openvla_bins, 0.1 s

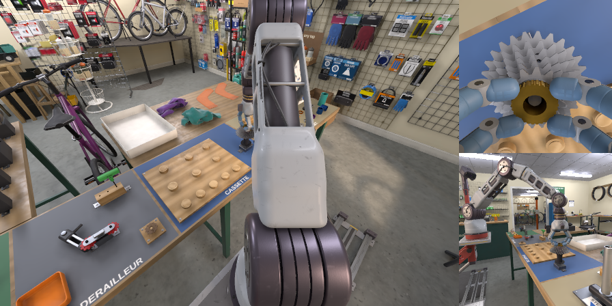R 89 -128 904, 0 75 66, 38 61 -69, 24, tips 19 -20 129, 18 20 130, -18 18 130, -18 -19 131. Base. Camera 631, 0 -75 -67

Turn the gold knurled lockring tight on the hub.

128 128 128 128 128 128 48 128 127 128 128 131 129 128 130 129 128 125 129 128 128 128
